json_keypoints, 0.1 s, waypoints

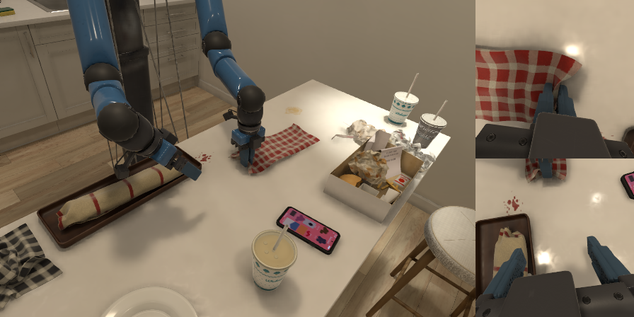R 565 -266 1046, 7 62 -78, 100 -1 8, 94. L 581 -18 935, 4 4 -100, -20 -98 -5, 10. Base. Camera 1043 -637 1560, -49 61 -63, 73 68 9
{"right": {"points": [556.5, -339.9, 1139.6, 508.6, -265.1, 1040.8, 622.1, -266.6, 1050.3]}, "left": {"points": [576.7, -22.4, 1054.8, 578.2, -32.3, 934.3, 584.0, -3.2, 935.7]}, "base": [0.0, 0.0, 0.000]}

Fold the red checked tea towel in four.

{"right": {"points": [556.7, -340.6, 1140.1, 508.8, -265.8, 1041.3, 622.3, -267.3, 1050.7]}, "left": {"points": [573.6, -19.5, 1063.7, 574.5, -27.4, 943.2, 579.9, -1.3, 944.5]}, "base": [-0.2, 0.4, 0.000]}
